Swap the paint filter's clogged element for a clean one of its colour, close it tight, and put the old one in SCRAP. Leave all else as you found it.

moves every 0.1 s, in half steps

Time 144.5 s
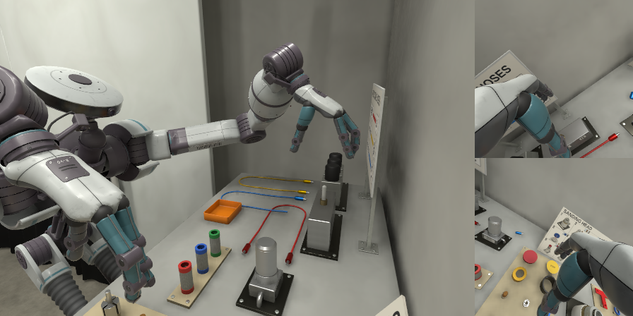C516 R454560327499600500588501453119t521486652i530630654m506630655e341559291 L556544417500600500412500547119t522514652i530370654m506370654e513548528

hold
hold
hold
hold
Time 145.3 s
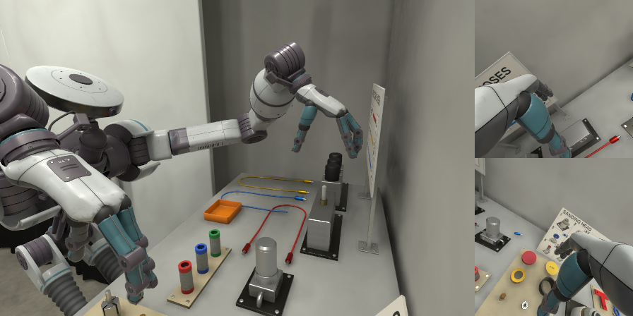C516 R454559327499600500588501453119t521486652i530630654m506630655e342559289 L556543417501600500412500547119t522514652i530370654m506370654e514548527

hold
hold
hold
R500496500 L500496500
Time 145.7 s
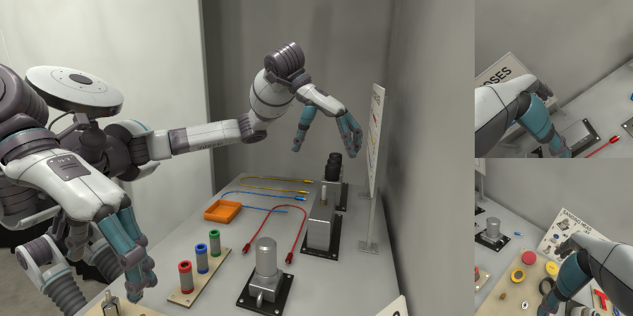C516 R454559327499600500588501453119t521486652i530630654m506630655e342559289 L556543417501600500412501547119t522514652i530370654m506370654e514548527

R499484502e507500500 L499484502e502508487
R499470502e512492501 L497468500e502506477
R500460500e510480503 L498458499e501496476
R498452499e510470503 L500452500e499484477
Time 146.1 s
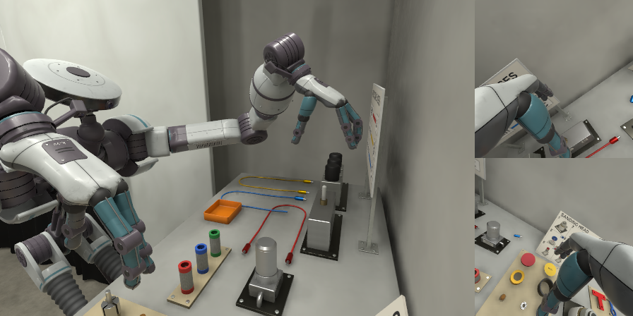C516 R454552327500600500588500453119t521486652i530630654m506630655e344557289 L556536417501600499412501547119t522514652i530370654m506370654e515548524

R498444499e515468503 L500444500e499478474
R499442502498500499500e515466503 L499442502501500498500e498474476
R502448501e509464504 L498448499e496470482
R500450500e505460504 L500450500e495466486
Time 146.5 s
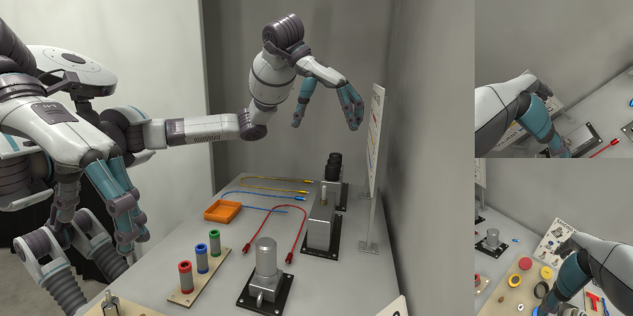C516 R453541327500600500588500453119t521486652i530630654m506630655e347550290 L556525418501600500412501547119t522514652i530370654m506370654e514543519

R500452500e505458504 L500452500e495464486
R500446500e505456504 L500446500e495462486
R500450500e503456502 L500450500500500500500e495464486
R500454500e502460504 L500454500e496466489
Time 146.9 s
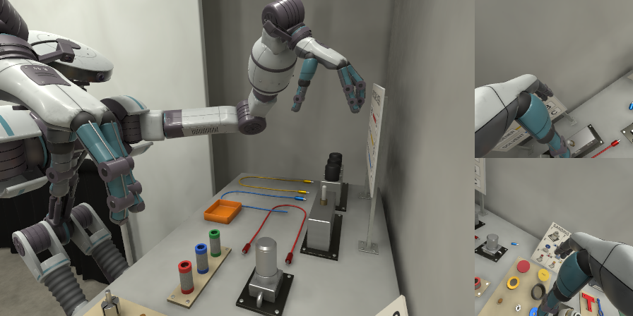C516 R453531327500600500588500453119t521486652i530630654m506630655e348541291 L556514418501600499412501547119t522514652i530370654m506370654e513535516

R500454500e502460504 L500456500e496466489
R500454500e499458504 L498452499e496464489
R500456500e499458504 L498456499e494466488
R499456502e499458504 L500458500e494466488
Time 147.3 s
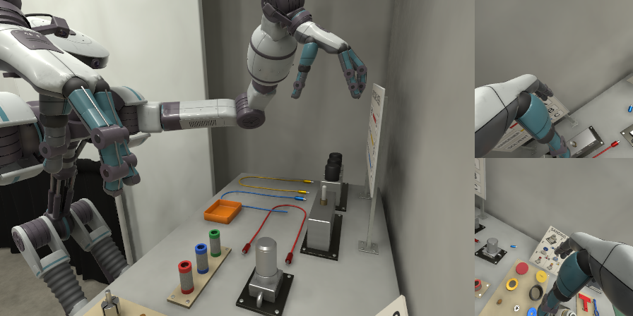C516 R453522327500600500588500453119t521486652i530630654m506630655e348533291 L556506417501600499412501547119t522514652i530370654m506370654e512529514

R500454500e499456504 L502454501e493464490
R500458500e498460506 L500458500e492468487
R501464498e494460505 L501468498e491474488
R503474500e490462507 L502476497e490480490
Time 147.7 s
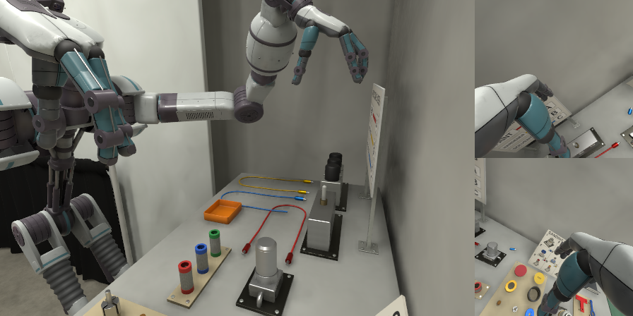C516 R453514327500600499588500453119t521486652i530630654m506630655e348524292 L556498418501600499412501547119t522514652i530370654m506370654e511522511

R501490498502500501500 Le492496487
R503502500 L501502498502500501500
R501506498
hold
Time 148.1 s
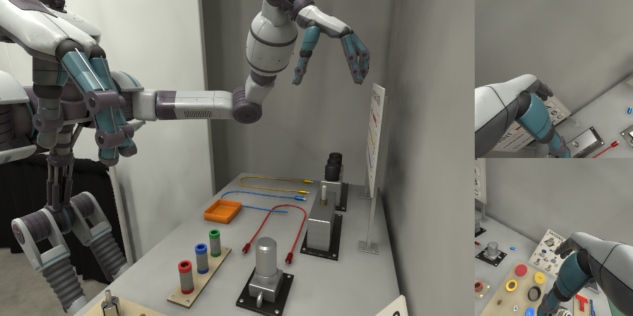C516 R454514327499600500588501453119t521486652i530630654m506630655e346522293 L556498417500600500412500547119t522514652i530370654m506370654e510522510

hold
L499496502
R499498502t500501500i500499500m500499500
R510506507500506500500t500504501i500496501m500495500
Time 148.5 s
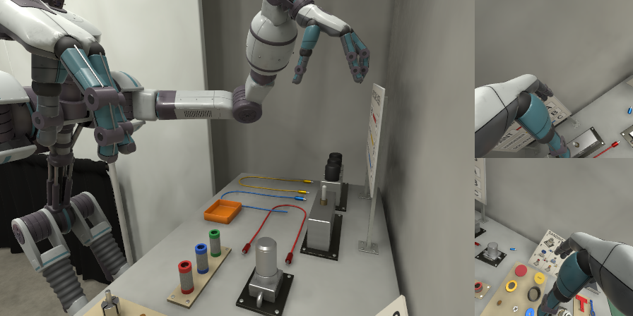C516 R454514327500600500588500453119t521487652i530628654m506630654e346522293 L556498417500600500412500547119t522514652i530370654m506370654e510522510

R522518514500514500500t500507501i500493501m500492500
R540532527498522499500t500508501i500493501m500490500e543496502
R550540537498526499500t500507500i500495500m500495500e548478503
R563550546500528500500t500505500i500496500m500495500e565472506
